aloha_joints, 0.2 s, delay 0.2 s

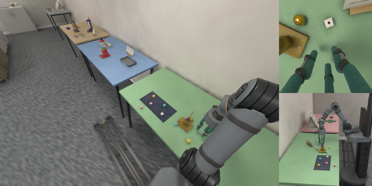R joints -42 43 25 122 -10 39 110, 485 99 52, 0 0 -100, 86 -52 0, 40. Torso joints 658. Base. Camera -1 221 732, 51 45 -74, 66 -75 0
[-0.727, 0.749, 0.429, 2.132, -0.168, 0.677, 1.913, 0.31, 0.658, 0.000, 0.000, 0.000]

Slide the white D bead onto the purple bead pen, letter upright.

[-0.735, 0.750, 0.478, 2.040, -0.181, 0.728, 2.110, 0.31, 0.658, 0.000, 0.000, 0.000]
